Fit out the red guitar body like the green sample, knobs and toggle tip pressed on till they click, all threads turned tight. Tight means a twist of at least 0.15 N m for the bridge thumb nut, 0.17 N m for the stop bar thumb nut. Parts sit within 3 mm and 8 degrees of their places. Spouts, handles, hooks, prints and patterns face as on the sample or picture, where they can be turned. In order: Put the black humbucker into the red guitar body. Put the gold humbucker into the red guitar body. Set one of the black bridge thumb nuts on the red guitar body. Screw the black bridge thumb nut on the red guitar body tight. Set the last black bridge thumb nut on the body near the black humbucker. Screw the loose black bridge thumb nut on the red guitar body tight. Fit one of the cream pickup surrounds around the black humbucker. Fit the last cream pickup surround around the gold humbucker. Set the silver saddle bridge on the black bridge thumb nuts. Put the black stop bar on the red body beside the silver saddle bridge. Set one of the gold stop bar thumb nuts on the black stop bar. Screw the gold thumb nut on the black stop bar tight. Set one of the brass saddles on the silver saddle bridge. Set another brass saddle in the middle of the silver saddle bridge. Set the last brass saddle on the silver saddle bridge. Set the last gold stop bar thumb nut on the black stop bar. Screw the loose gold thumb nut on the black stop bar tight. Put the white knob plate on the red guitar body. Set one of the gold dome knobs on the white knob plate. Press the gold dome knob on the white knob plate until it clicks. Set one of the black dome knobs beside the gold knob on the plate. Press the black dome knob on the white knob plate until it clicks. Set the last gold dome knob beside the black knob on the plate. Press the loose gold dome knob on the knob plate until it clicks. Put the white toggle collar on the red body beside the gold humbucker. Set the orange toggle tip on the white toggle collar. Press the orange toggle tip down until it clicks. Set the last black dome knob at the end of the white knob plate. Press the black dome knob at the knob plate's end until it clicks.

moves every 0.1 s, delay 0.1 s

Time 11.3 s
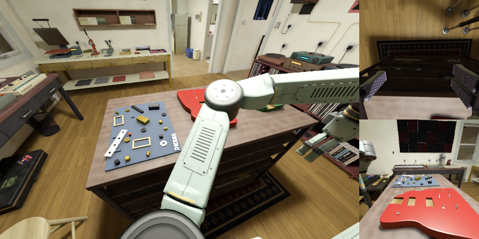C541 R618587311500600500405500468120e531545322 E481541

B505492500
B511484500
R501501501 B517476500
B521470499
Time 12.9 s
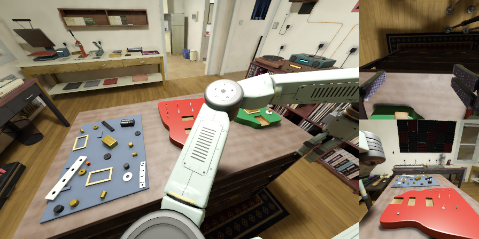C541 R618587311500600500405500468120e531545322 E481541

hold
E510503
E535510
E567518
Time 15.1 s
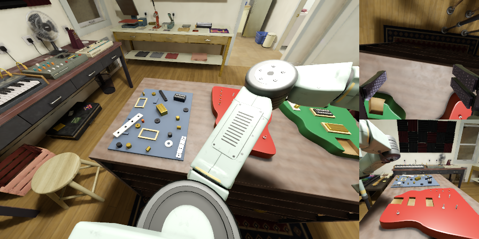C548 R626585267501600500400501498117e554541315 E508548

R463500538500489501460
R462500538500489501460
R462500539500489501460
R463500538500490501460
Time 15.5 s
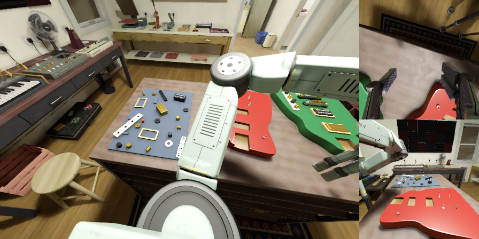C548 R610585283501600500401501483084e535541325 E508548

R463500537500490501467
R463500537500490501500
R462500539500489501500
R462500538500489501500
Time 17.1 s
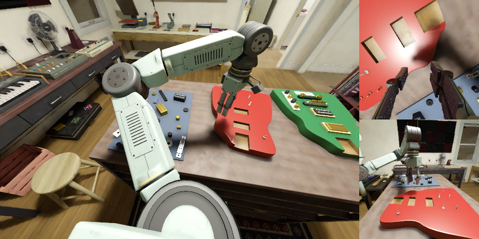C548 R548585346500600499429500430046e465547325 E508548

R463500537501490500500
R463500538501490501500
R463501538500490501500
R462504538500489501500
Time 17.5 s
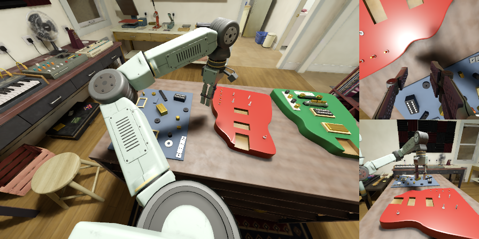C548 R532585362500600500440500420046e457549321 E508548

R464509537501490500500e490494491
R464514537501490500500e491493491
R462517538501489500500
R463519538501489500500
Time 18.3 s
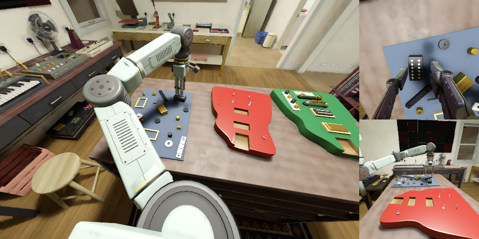C548 R503595392500600499465500406046e452552319 E508548

R496500505501499500500
hold
hold
hold
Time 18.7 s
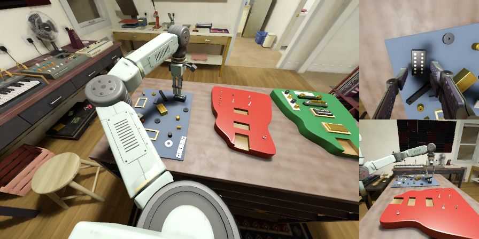C548 R501595394500600500467500406046e453552319 E508548

hold
R501499500
R502499500
hold
hold
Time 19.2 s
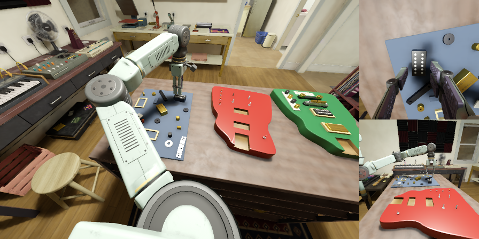C548 R501594394500600500467500406046e453552320 E508548

hold
R501502500
R503506500
R503513500500501500500
R501518500
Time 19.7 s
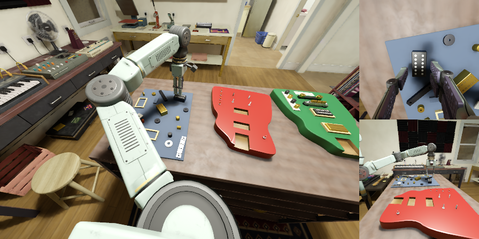C548 R502595394500600500467500406046e453553320 E508548

R499521500
R499520500
R500514500
R501509500
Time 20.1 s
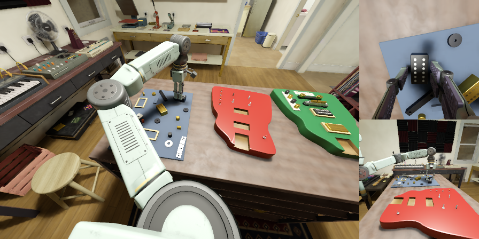C548 R502603394500600500466500406046e452556320 E508548

hold
hold
hold
R499499500500500500460
R499500500500500500460
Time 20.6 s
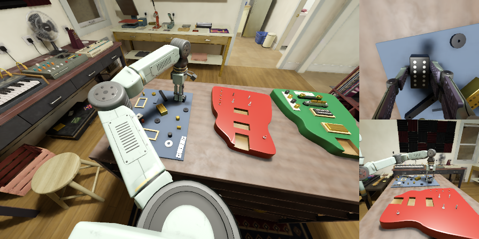C548 R502606394500600500466500406046e451558320 E508548

R500500500500500500460
R500500500500500500460
R500500500500500500463
hold
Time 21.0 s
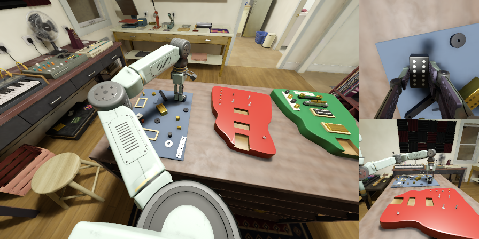C548 R502606394500600500466500406037e451558320 E508548

hold
hold
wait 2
E492500
E469500
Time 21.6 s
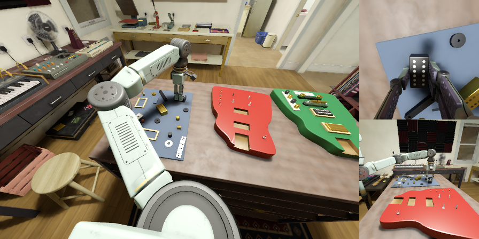C548 R502606394500600500466500406036e451558320 E508548

E441500
E420500
E421500
E444500
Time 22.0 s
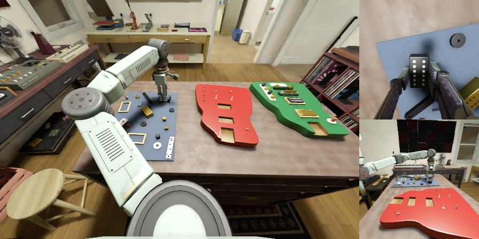C548 R472606391500600500484500401036e436558309 E497548

hold
hold
hold
hold
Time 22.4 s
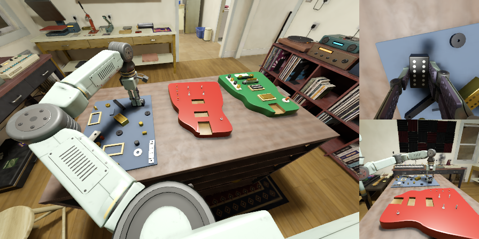C548 R442606383500600500503500400036e422558295 E486548

hold
hold
R500497500
R501493500
R503483500
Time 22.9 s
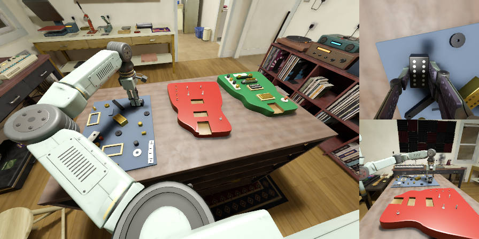C548 R441605382500600500503500400036e422557295 E486548

R508475500
R521468500
R534467499500499500500
R545472499
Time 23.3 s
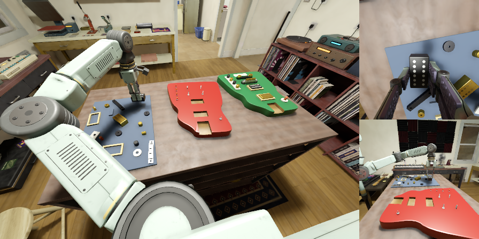C548 R447594383500600500503500400036e424553296 E486548

R548481499
R551490499
R552497499499499500500
R552500499
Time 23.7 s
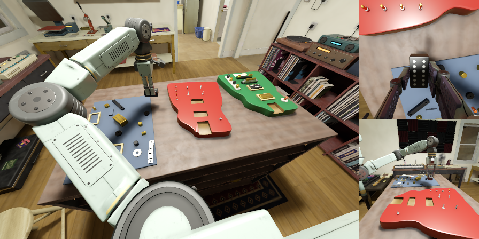C548 R467587382500600500505500400036e430547301 E486548

R550500499
R550500498
R551500498501499499500
R550500499
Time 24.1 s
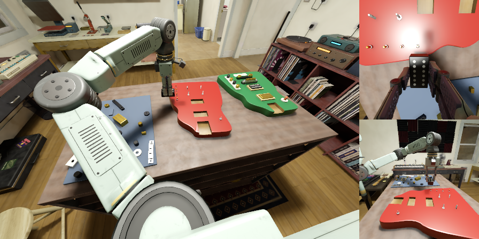C548 R489587381500600500505500400036e437545308 E486548

R551499499
R551499499
R550500499500499500500
R547500499
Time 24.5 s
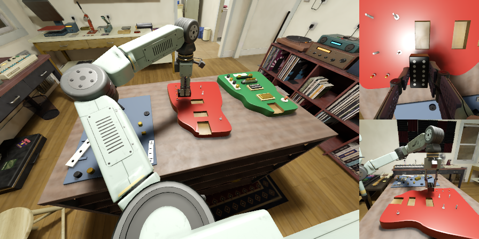C548 R510587381500600500506500400036e447544316 E486548

R541500499
R529500499
R516499500
R506499500
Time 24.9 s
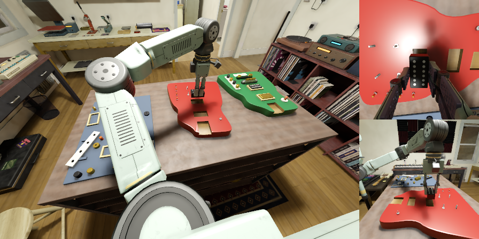C548 R525588380499600500507500400036e457543322 E486548

hold
hold
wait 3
R499500500
hold
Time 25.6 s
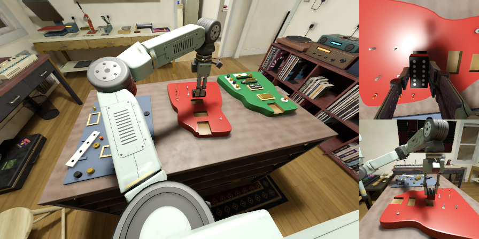C548 R526587380500600500507500400036e458543322 E486548

hold
hold
R499502499
R499505499
R499509499
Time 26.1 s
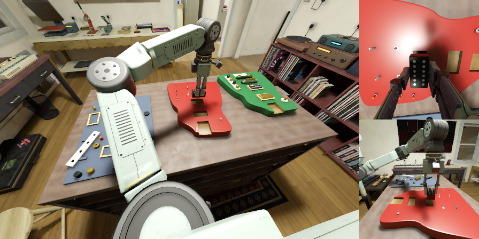C548 R526588380500600500507500400036e458543322 E486548

R500511499
R500513499
R500514500
R499515500
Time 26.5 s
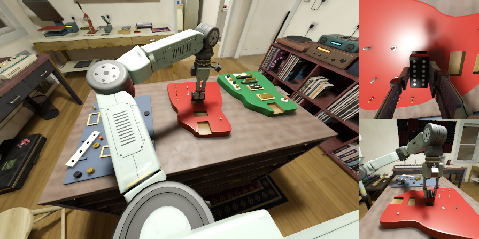C548 R525592380500600500507500400036e457545323 E486548

R500514500
R500514500
R500513500
R499510500
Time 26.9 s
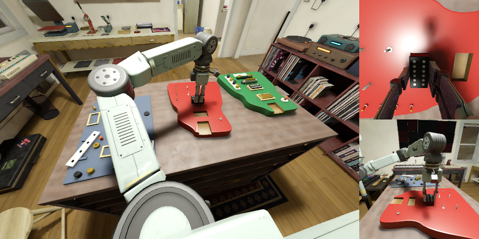C548 R525598380500600500507500400036e456547323 E486548

R499505500500499500500
hold
hold
R499502500500500500510
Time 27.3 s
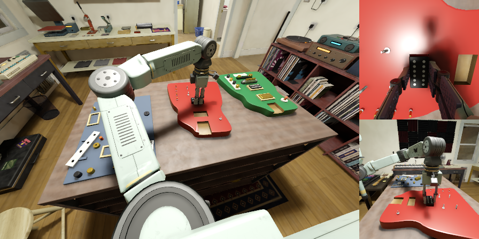C548 R525601380500600500508500400036e455549323 E486548

R499502500500500500507
hold
hold
hold
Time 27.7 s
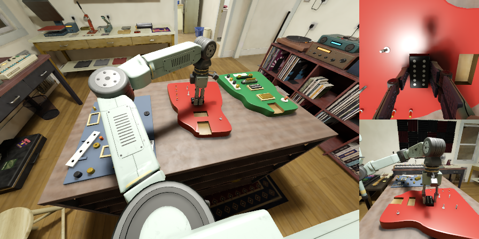C548 R525601380500600500508500400044e455549323 E486548

R501496500
R500491500
R500483500
R497479499
R487482496500503500500
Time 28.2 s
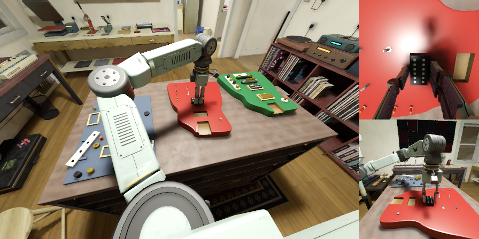C548 R525598380500600500508500400044e456547323 E486548

R474491492500506500503
R460498488499509500500
R451500485499510500500
R446500483500511500500
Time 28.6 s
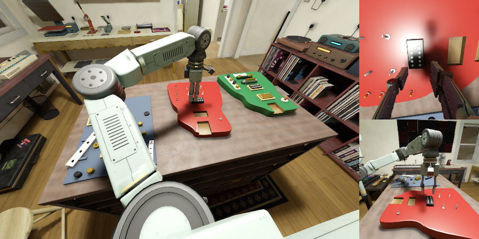C548 R516593377500600500500500400047e448546318 E486548

R446500483500512500500
R446500484500512500500
R446500484499512501500
R446500483499511501500
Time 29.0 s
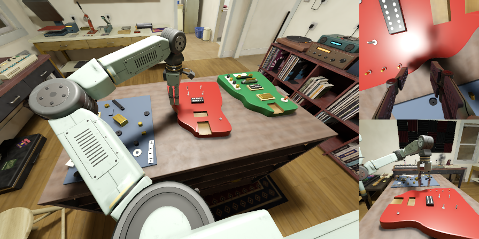C548 R493593370501600501483501401047e432548305 E486548

R446500483499511501500
R446501483500512500500
R446502483500512500500e479502462
R447507484499512500500e483497462
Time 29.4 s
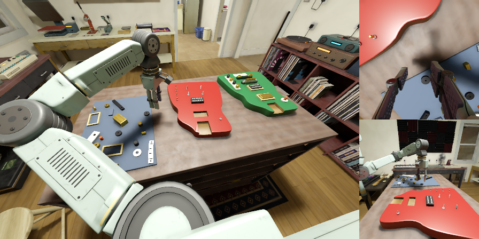C548 R471593363500600500467500406047e421552290 E486548

R447512484499511501500e484502463
R446515483500511501500
R447514483500512500500
R449509484500511500500e492499468
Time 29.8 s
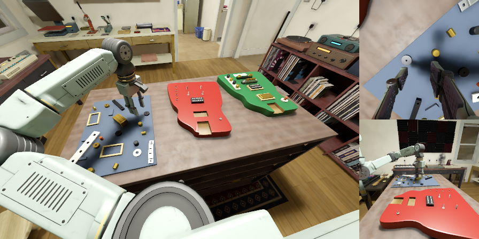C548 R449597356500600500452500412047e414554275 E486548

R453504486500510501500e496492472
R466500490500507501500e498494481
R482500495500504500500
R493501498
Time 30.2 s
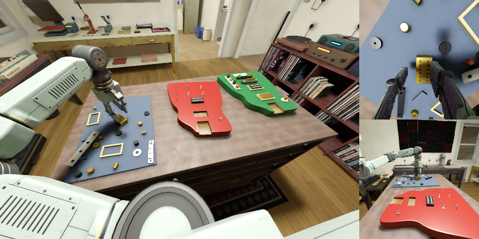C548 R430599351500600500440501420047e411554264 E486548

hold
hold
R500500500
hold
R499502500
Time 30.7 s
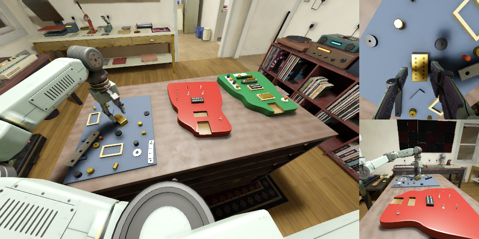C548 R428599350500600500439501421047e411554263 E486548

R499505500
R499510500
R500514500
R501513500
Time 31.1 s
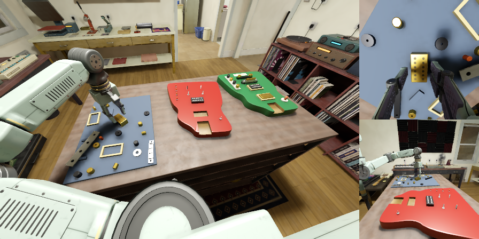C548 R428601350500600500439500421047e410555262 E486548

R501508500
R500504500
hold
hold
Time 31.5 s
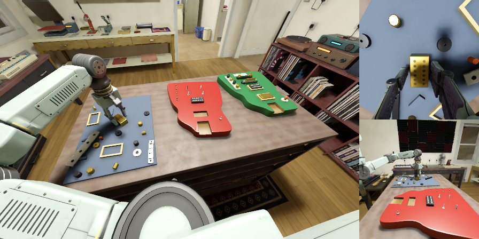C548 R428605350500600500439500421047e410557262 E486548

R500499500499499500460
R500499500499499501460
R500500500500500501460
R500500500500501500460
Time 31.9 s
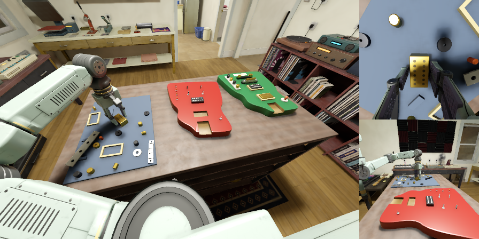C548 R428605350500600499440499420042e410557263 E486548

R500500500500500499490
R500500500500500500490
R500500500500500500490
hold
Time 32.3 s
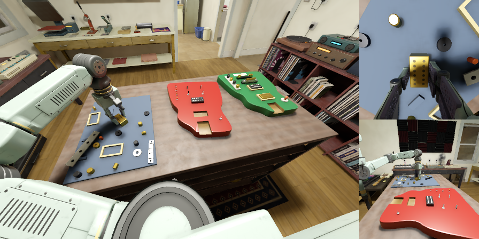C548 R428605350500600500440500420037e410557263 E486548

hold
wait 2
R500497500
R501493500
R503482500501499500500
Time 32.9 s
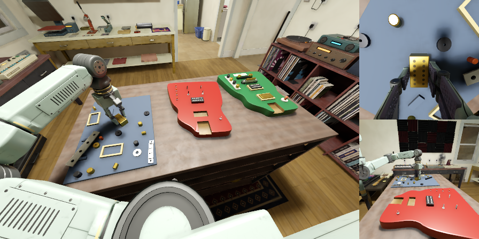C548 R428605350500600499440499420037e410557263 E486548

R509473500500498500500
R523465501500495500500
R537465503500493500500
R546474503500491500500
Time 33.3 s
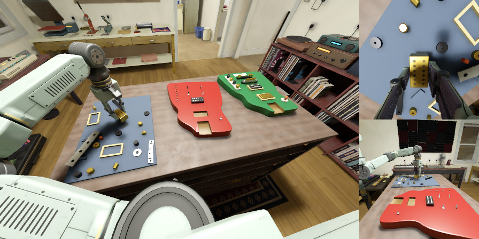C548 R432595350500600500443500418037e412551264 E486548

R551483503500490500500
R553491503500489500500
R552497503500489499500
R552500503500489499500
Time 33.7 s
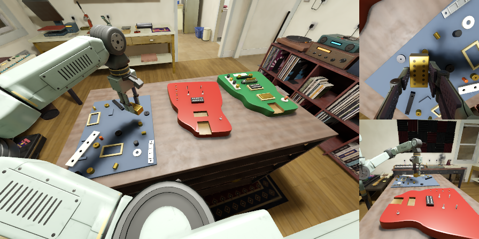C548 R453587351499600500455500411037e416543271 E486548

R553500504500489499500e512493526
R553500504500489500500e512499531
R552500503500489500500
R551500503500489499500e517500532
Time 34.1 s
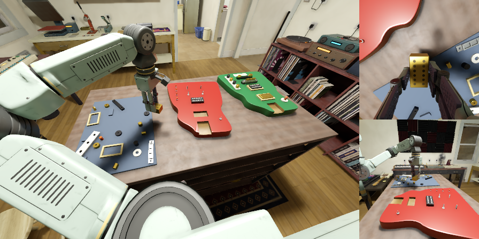C548 R475587353499600500470500405037e421541282 E486548

R553499503500489499500e519503535
R553500503500489499500e522501535
R553499503500489500500e524505538
R552499503500489500500e526503535
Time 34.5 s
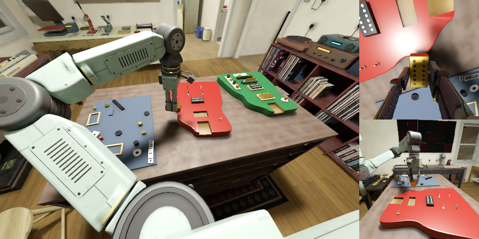C548 R497587354500600499485499401037e430540296 E486548

R552500504500489500500
R548500504501490500500e530494526
R545499502501491499500e528505528
R531499502501493499500e520508521
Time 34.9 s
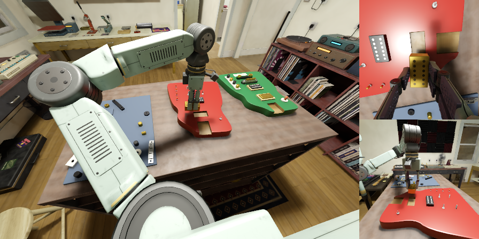C548 R518587355499600499500499400037e442539309 E486548

R517500501500496499500
R506500500
R502499500
R500499500500500500500
